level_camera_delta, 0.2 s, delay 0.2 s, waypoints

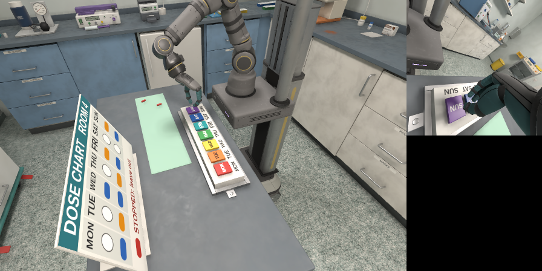R -46 454 691, 0 100 1, 83 0 -55, 12, tips 13 25 105, 17 50 105, 4 49 105. Base. Camera 536, -2 67 74, 100 2 0

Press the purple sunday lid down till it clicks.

R497507508499541501488t500508500i500493500m500492500 B500500500
